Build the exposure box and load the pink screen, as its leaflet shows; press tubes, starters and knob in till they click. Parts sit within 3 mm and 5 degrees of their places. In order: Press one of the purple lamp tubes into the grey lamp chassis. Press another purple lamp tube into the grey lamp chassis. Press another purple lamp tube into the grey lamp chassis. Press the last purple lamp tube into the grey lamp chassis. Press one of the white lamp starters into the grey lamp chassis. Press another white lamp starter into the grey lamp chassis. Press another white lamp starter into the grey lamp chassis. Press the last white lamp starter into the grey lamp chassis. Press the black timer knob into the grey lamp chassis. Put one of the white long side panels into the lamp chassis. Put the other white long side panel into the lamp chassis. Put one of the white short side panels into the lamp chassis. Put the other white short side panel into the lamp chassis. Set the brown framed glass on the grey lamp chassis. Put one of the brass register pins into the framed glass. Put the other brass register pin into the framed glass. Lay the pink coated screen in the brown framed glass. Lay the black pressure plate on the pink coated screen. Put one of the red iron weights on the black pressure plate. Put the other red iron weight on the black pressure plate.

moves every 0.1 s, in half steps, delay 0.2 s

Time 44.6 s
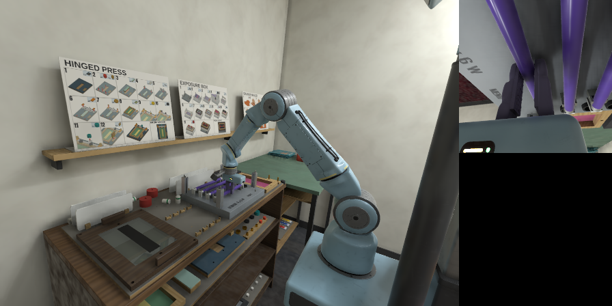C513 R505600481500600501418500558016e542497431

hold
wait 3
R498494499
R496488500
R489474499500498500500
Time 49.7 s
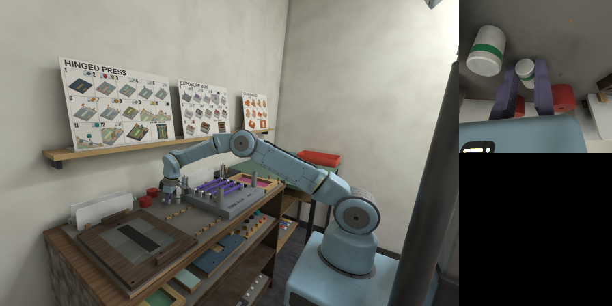C513 R436610465483598502489500401019e517534438

hold
R497490501
R494478506
R492460514496504503500
R492442523492510502500
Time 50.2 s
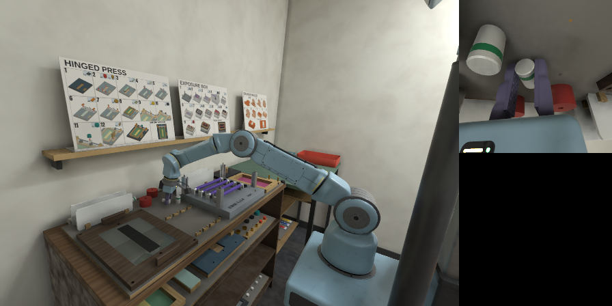C513 R436609465483598502490500401019e517534438

R500424537484520505500
R511416550475532509500
R531414559464542512500
R550420562456550510500
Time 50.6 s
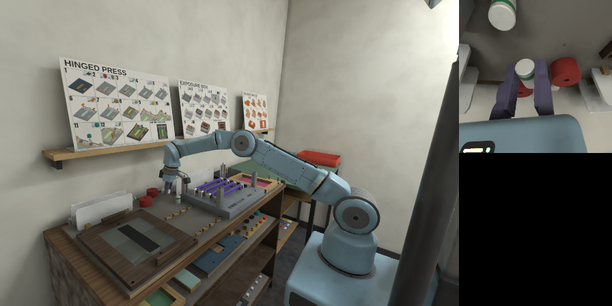C513 R435595471480598495478491403019e520533443

R565438559449554506500
R579456555443556503500
R587478553440554501500
R594494553437554497500e588486572
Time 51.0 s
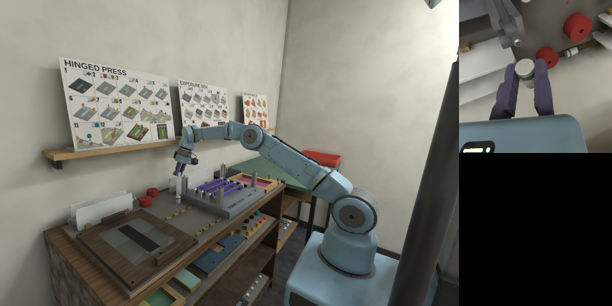C513 R447580484468590472446458427019e533527456

R595506548436550492500
R597510547433546488500
R598512550431544484500
R599512553430540482500
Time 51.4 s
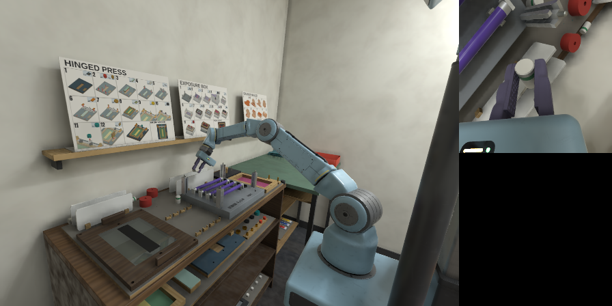C513 R467578496455573449424438479019e551526470

R598510550429534479500
R596512549428530478500
R599514548427526475500
R597520545430522474500
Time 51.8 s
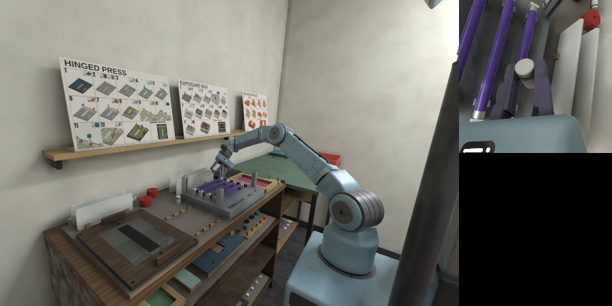C513 R488580507446548431417454532019e564534482

R590534532439516478500
R580546517454510484500
R555540503471504491500
R530528496487502495500
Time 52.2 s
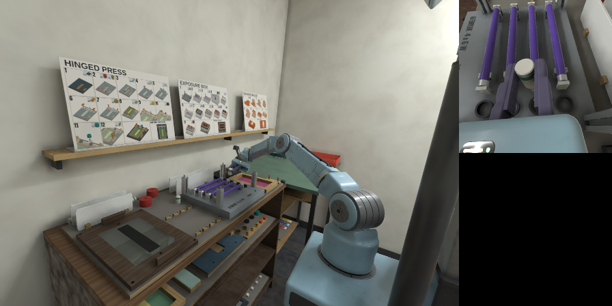C513 R508585516441523422419491559019e575545490

R515520494
R508510498
R503504499
hold
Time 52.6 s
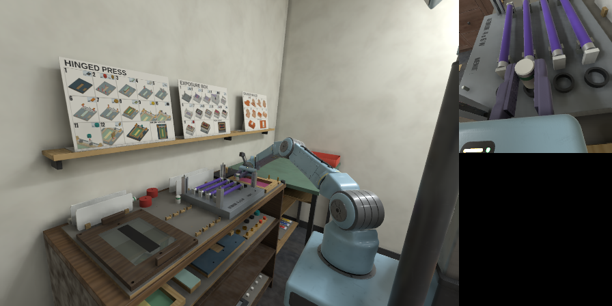C513 R515591516440517422420500560019e578546491

hold
R497506496498500499500
R496510495
R497514498
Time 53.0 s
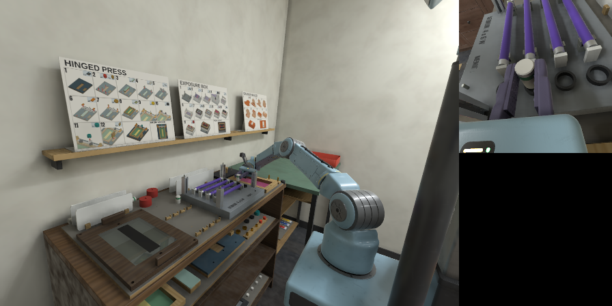C513 R515591515441517421420500560019e578546491

R498514499
R501512498
R501508498
hold
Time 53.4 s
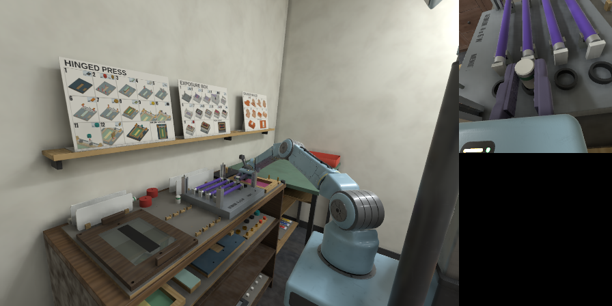C513 R514594515441517421420501560019e577548491

R502502501
R499502502
hold
R498504499
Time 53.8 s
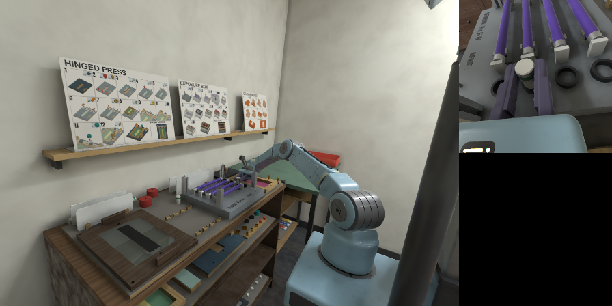C513 R514595515441517421420500560019e577549491

R500506500
R500504500
hold
hold
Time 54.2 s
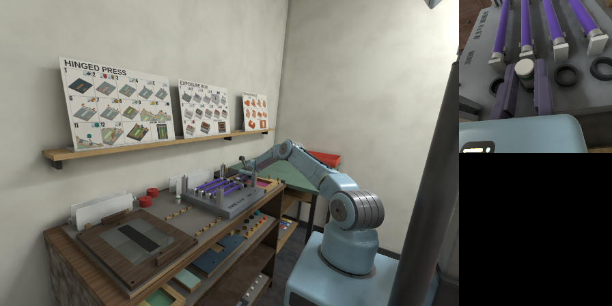C513 R514596515441517421420501560019e577549492

R500510500
R500518500
R500518500
R500520500
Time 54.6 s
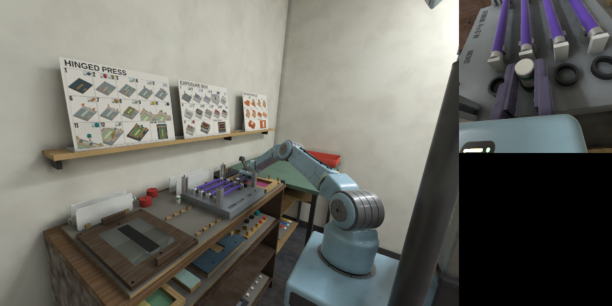C513 R514596515440516421420500560019e577550492

hold
R498518499
R498512499
R498506499
R498502499
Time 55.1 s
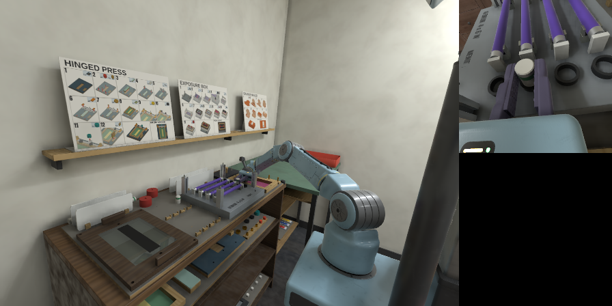C513 R514597515440516421420501560019e577550492

R498500499
hold
R498498499500500500500
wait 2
R498500499500500500510
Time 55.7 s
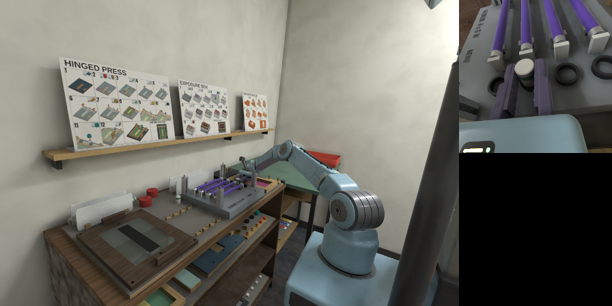C513 R514597515441517421420500560019e577550492

R500500500500500500508
hold
R500500500
hold
hold
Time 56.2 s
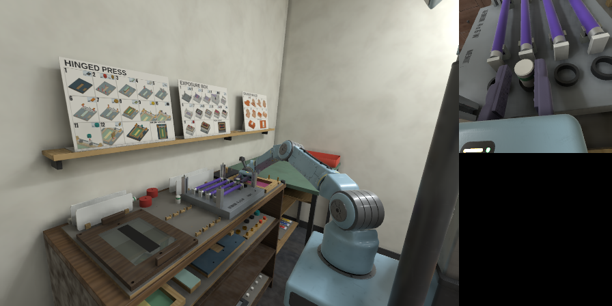C513 R514596515441517421420500560030e577550492

hold
hold
hold
R499494502
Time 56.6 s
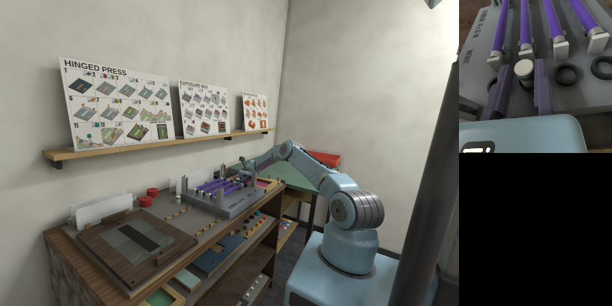C513 R514596515441517421420500560028e577550492

R499486506
R496472511
R492460514
R482454504510498499500
R469458490523498497500
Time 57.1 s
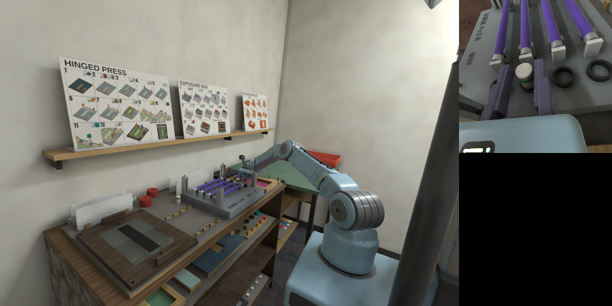C513 R514592517441517421420500560028e577549491

R447470464538496494500
R430484445551494490500
R421490433560492487500
R418494429565490486500
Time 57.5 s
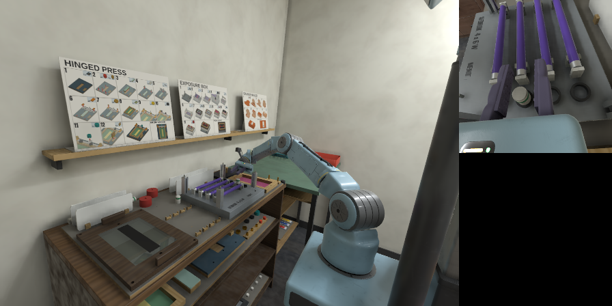C513 R505584512443535425418490557028e569532483

R416496428566488484500
R416496428565486481500
R422500427562484479500
R428506423563482478500
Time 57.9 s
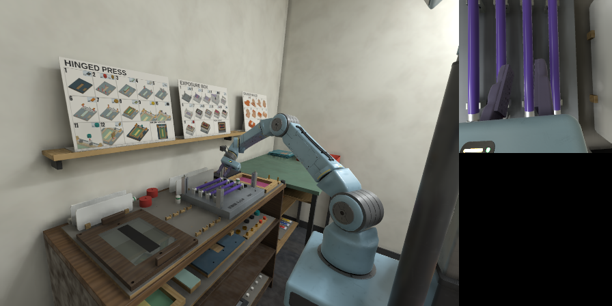C513 R486583496454572448412474541028e554512462

R435512420561480477500e439462395
R436516421558480475500e445478410
R432522433553480475500e435502416
R422522443551480474500e418524413
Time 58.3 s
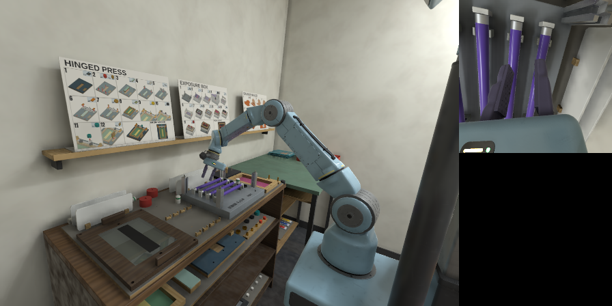C513 R471585478473595482404476516028e542503440

R413526459546482475500e409552422
R411528478538486477500
R429524492526490482500
R452516496515494490500
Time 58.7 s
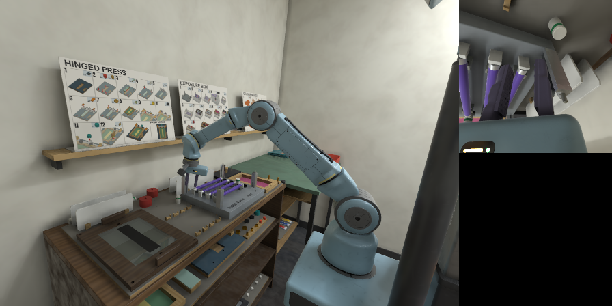C513 R454590467491599514400492495028e523513424

R477510501509498496500
R488506500504498497500
R496502500
R499502502500500500500
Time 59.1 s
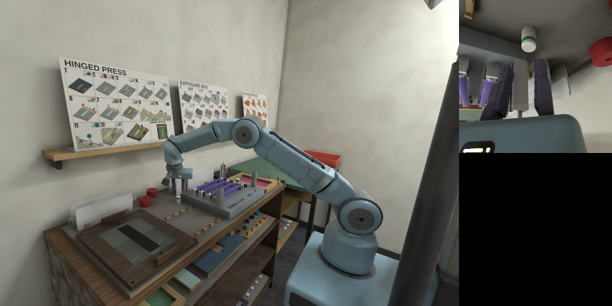C513 R445593466497597525400499491028e517521421

hold
R500500500
hold
R501510503
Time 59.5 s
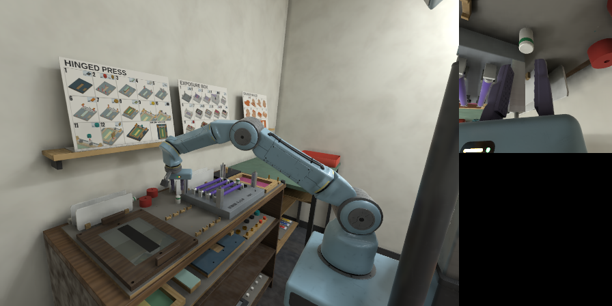C513 R444593467497597525400500491028e517522421

R501524507
R500538512
R499546513
R500544512502500501500
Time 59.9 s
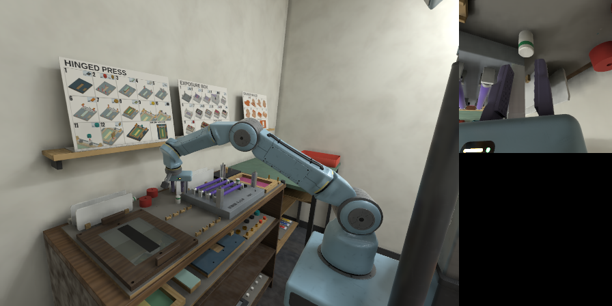C513 R445598468497597525400500491028e516524422

R501538510
R503524506
R504512505
hold
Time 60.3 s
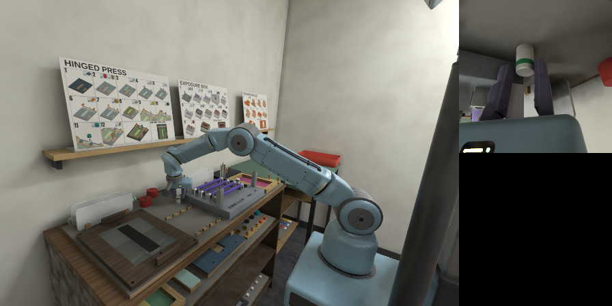C513 R445606470497597526400500491028e514528423

R500502500
R500502500500500500472
hold
hold
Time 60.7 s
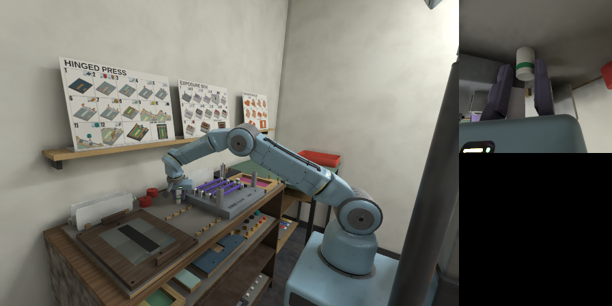C513 R445607470497597526400499491026e514528424

hold
hold
hold
hold
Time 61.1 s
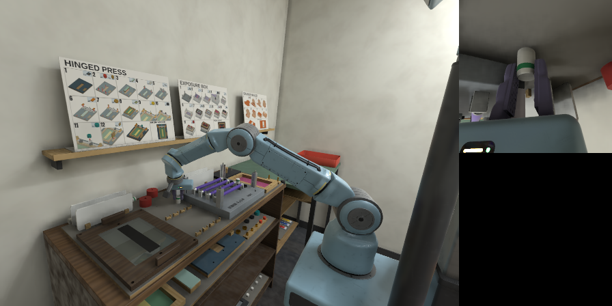C513 R445607471497597526400499491019e514528424

hold
R497490496
R497478494
R500462488
R508450486
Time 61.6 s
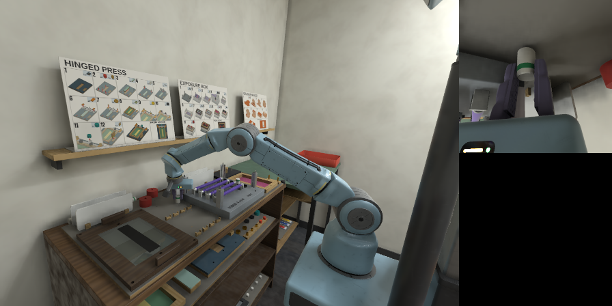C513 R445604470497597526400499491019e514527423

R532442488500502500500
R559442496
R577444518498504499500
R582450541499506497500
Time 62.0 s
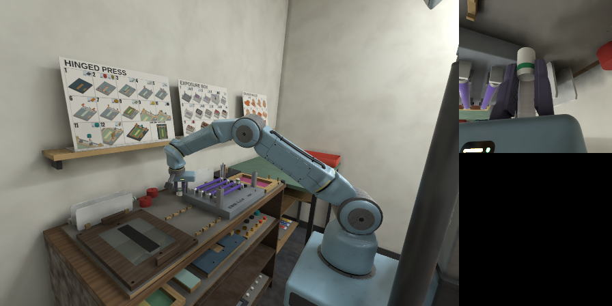C513 R452593468497597526400499491019e521515420

R579462567501508498500
R575476587500508500500
R570488601498508499500
R568492604500508500500
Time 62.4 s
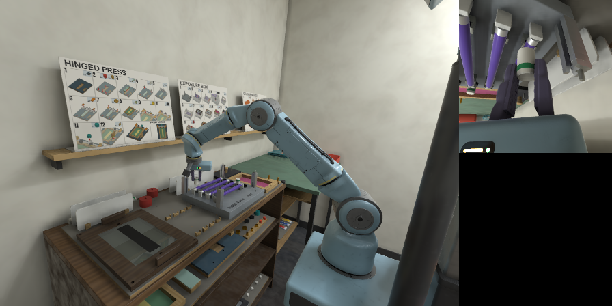C513 R469584481499597526400500497019e531505425

R566494603500508500500
R565496605500508500500
R563502604500508500500
R564508602502508501500
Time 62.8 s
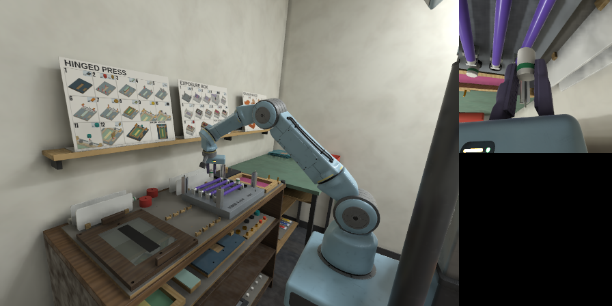C513 R483583504501597525400500503019e537506438

R557524591502508501500
R544538577500506500500
R527538550
R513530526
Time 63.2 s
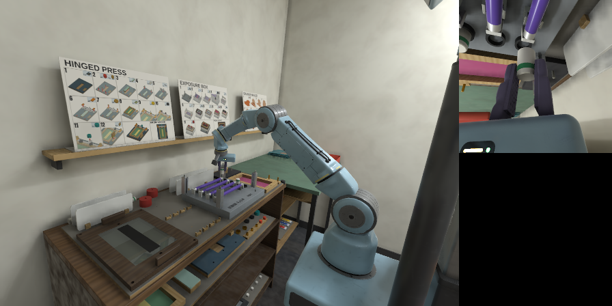C513 R495588525502597525400500508019e541512450

R504516509
R503510504500502500500
hold
hold
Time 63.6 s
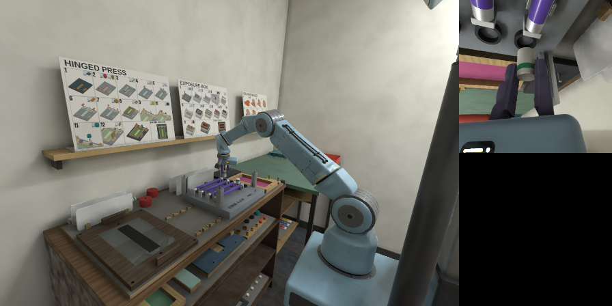C513 R497592528502597525400500509019e540515453

hold
R500504500
R498512499
R498518499501500498500
R500520500
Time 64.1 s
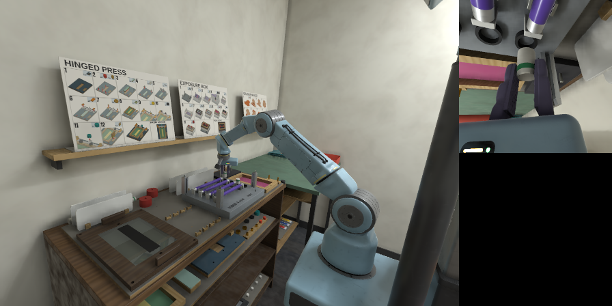C513 R497593528502597525400500509019e540515454

R501516498
R501510498
hold
hold
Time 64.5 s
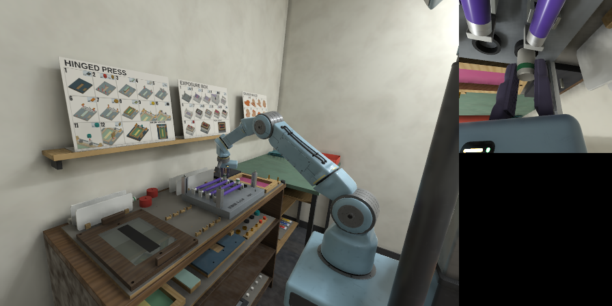C513 R497596528503597526400500509019e539516454

hold
R499510502
R499518502
R500518500
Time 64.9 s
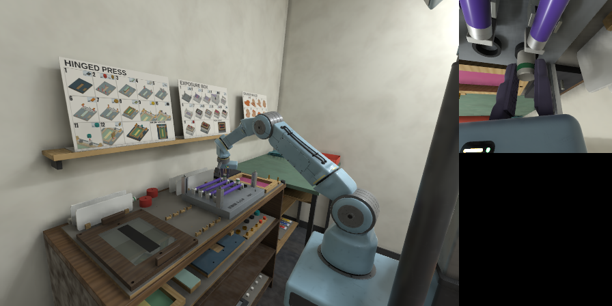C513 R497597528503597526400500509019e539517454

R500518500
R500520500
R500518500
R500512500
R500504500
R500500500
